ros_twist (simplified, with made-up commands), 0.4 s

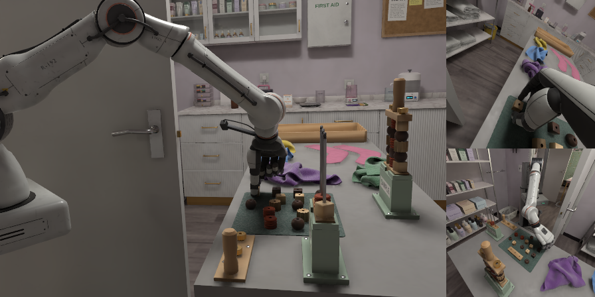R 737 -127 827, -9 11 -99, 82 57 -1, 20, tips 21 38 176, 22 96 178, 9 62 105, -14 57 94, -31 55 85. Base. Camera -71 -904 1187, 65 74 -20, 74 -67 -5

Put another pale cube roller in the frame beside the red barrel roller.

twist: {linear: {x: 0.001, y: 0.000, z: 0.000}, angular: {x: 0.00, y: 0.00, z: 0.00}}
gripper: {position: 0.011}
thumb: {thumb_x: 0.000, thumb_y: 0.011, thumb_z: 0.000}
index: {index_x: 0.002, index_y: -0.012, index_z: 0.001}
middle: {middle_x: 0.000, middle_y: 0.000, middle_z: 0.000}
ring: {ring_x: 0.000, ring_y: 0.000, ring_z: 0.000}
little: {little_x: 0.000, little_y: 0.000, little_z: 0.000}
cmd_vel: {linear: {x: 0.000, y: 0.000}, angular: {z: 0.000}}
